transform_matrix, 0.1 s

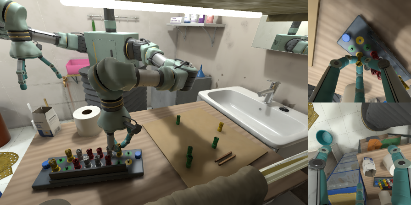R 449 -81 202, 0 0 -100, 0 100 0, 142, tips 0 -82 147, 71 41 147, -71 41 147. L 515 360 63, 0 0 -100, 96 27 0, 9, tips 0 11 146, 12 -7 146, -11 -6 146. Base. Camera 784 590 413, -81 -32 -48, -38 92 3
right matrix: -1.000 0.000 -0.002 0.449 0.000 1.000 -0.002 -0.081 0.002 -0.002 -1.000 0.202; gripper: 0.142; thumb: 0.000 -0.082 0.147; index: 0.071 0.041 0.147; middle: -0.071 0.041 0.147
left matrix: -0.268 0.963 0.000 0.515 0.963 0.268 0.001 0.360 0.001 0.001 -1.000 0.063; gripper: 0.009; thumb: 0.000 0.011 0.146; index: 0.012 -0.007 0.146; middle: -0.011 -0.006 0.146
base: 0.000 0.000 0.000

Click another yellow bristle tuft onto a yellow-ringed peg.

right matrix: -1.000 0.000 -0.002 0.449 0.000 1.000 -0.001 -0.081 0.002 -0.001 -1.000 0.202
left matrix: -0.268 0.963 0.000 0.514 0.963 0.268 0.001 0.359 0.001 0.001 -1.000 0.053; gripper: 0.017; thumb: 0.000 -0.011 0.131; index: -0.017 0.010 0.123; middle: 0.017 0.010 0.123
